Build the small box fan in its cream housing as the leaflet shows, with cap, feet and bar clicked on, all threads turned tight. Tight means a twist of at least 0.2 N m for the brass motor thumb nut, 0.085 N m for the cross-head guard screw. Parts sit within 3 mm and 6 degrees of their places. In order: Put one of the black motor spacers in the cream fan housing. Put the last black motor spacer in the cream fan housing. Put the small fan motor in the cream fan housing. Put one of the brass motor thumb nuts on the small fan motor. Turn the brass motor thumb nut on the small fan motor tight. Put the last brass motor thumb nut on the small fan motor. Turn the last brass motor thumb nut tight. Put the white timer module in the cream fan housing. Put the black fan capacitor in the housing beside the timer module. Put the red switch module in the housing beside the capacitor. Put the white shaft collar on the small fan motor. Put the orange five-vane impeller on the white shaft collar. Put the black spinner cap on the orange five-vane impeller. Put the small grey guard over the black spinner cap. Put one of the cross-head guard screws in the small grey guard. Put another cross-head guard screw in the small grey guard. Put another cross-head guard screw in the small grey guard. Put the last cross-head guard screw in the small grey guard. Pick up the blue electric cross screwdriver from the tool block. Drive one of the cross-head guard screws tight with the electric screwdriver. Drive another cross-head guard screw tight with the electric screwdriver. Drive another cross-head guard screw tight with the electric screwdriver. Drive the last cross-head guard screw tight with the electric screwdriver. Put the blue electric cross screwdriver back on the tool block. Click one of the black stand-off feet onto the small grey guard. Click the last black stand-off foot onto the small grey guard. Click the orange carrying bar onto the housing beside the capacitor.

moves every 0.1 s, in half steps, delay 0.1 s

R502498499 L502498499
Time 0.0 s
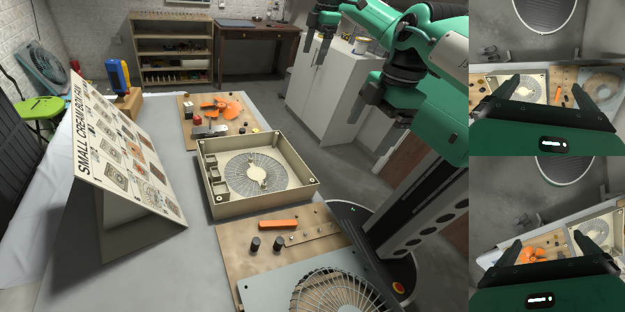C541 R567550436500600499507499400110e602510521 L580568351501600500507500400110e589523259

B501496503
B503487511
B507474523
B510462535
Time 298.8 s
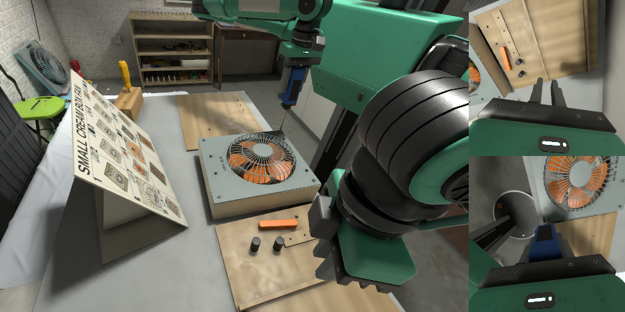C541 R547566405500600499403500474042e480523469 L534574282500600500483500401018e625536292

R501504504500502500500
R501504504
hold
hold
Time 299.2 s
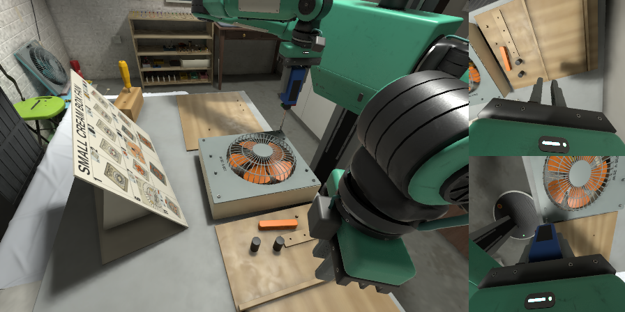C541 R547566405500600498403500475042e480523469 L534574282500600500483500401018e625536292

R501506504500502500500
hold
hold
hold
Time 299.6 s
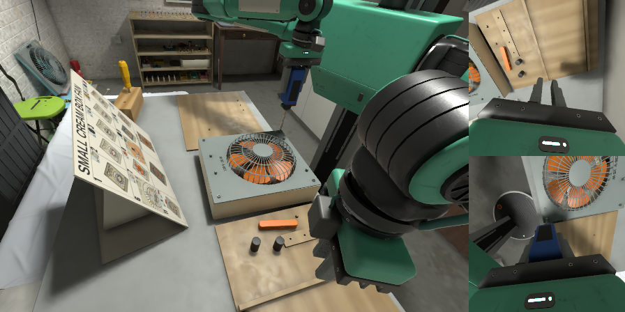C541 R547567405500600498403500476042e480523469 L534574282500600500483500401018e625536292

R501504502502502499500
hold
R501506504500502500500
hold
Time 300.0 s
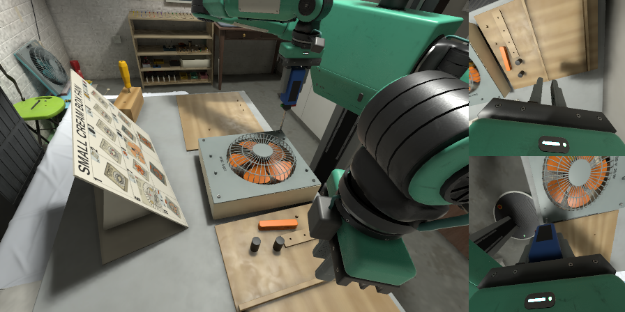C541 R547567405500600499403500477042e480523468 L534574281500600500483500401018e625536292

hold
hold
R501504502502502499500
hold
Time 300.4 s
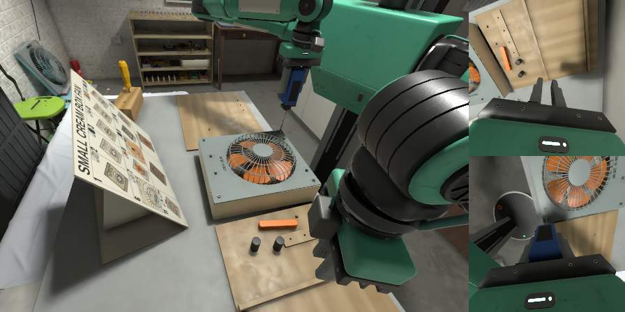C541 R547567405500600499403500477042e480523468 L534574282500600500483500401018e625536292

R501506504500502500500
hold
hold
hold
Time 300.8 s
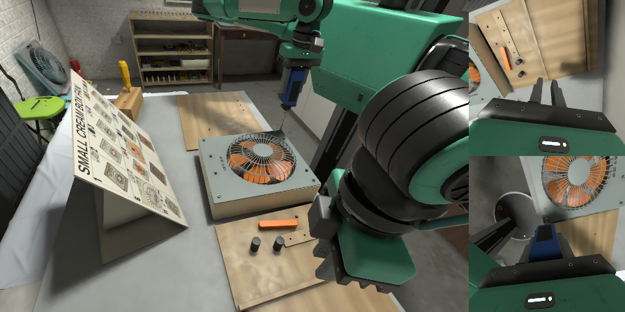C541 R547567405500600498402500478042e480523468 L534574282500600500483500401018e625536292

R499504503500502500500
hold
R501506504500502500500
hold
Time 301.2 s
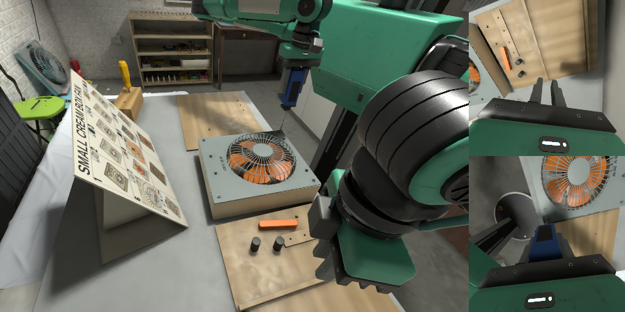C541 R547567405500600498402500479042e480524469 L534574282500600500483500401018e625536292

hold
hold
R499504503500502500500
hold
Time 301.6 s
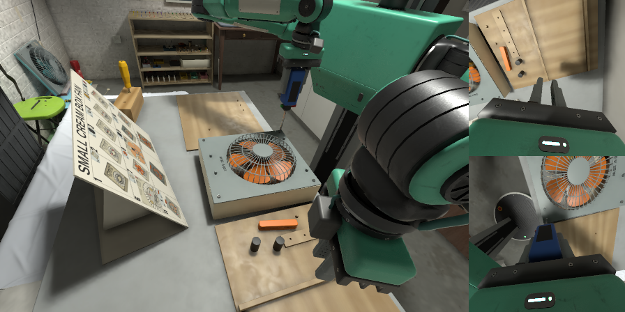C541 R547567405500600499402500480042e480524468 L534574282500600500483500401018e625536292

R501506504500502500500
R501506504
R501506504500502500500
hold
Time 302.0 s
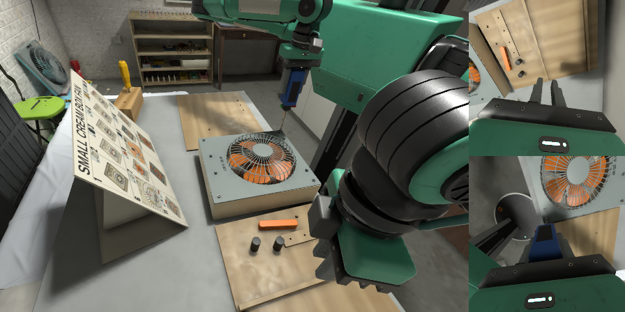C541 R547567405500600498402500481042e480524468 L534574282500600500483500401018e625536292

hold
hold
hold
R501504502500502500500
